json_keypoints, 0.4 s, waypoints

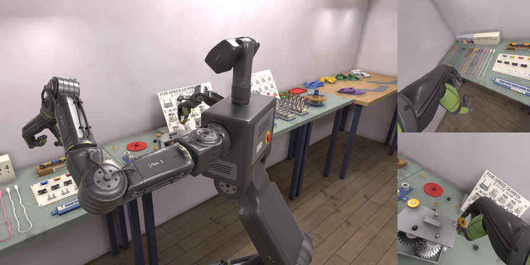R 468 -301 196, 15 5 -99, 90 -43 11, 12, tips 15 27 124, 15 64 126, 7 45 63, -11 42 56, -22 42 51. L 459 433 375, 9 -15 -98, -86 -51 0, 23, tips 17 -20 107, 16 -73 108, 6 -44 74, -10 -40 66, -22 -39 60. Base. Camera -314 852 769, 46 -78 -42, -86 -50 -1
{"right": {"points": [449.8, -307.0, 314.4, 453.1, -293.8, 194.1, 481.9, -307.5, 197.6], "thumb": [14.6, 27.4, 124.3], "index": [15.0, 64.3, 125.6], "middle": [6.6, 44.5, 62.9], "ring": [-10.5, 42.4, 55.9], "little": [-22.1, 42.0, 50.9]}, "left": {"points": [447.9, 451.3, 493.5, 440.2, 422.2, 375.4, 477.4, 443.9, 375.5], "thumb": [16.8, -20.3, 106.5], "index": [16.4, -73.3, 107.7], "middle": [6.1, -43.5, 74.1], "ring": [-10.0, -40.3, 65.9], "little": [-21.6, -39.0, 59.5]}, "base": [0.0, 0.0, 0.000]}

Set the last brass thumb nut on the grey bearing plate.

{"right": {"points": [477.9, -281.8, 311.3, 468.6, -302.0, 193.0, 487.4, -308.8, 194.3], "thumb": [16.7, 44.8, 119.1], "index": [18.0, 46.9, 120.3], "middle": [6.6, 44.6, 62.9], "ring": [-10.7, 42.6, 55.6], "little": [-21.7, 42.0, 50.9]}, "left": {"points": [447.9, 451.6, 493.5, 440.2, 422.4, 375.4, 477.5, 444.2, 375.5], "thumb": [16.9, -20.3, 106.5], "index": [16.6, -73.7, 107.6], "middle": [6.1, -43.5, 74.2], "little": [-21.0, -39.1, 59.0]}}
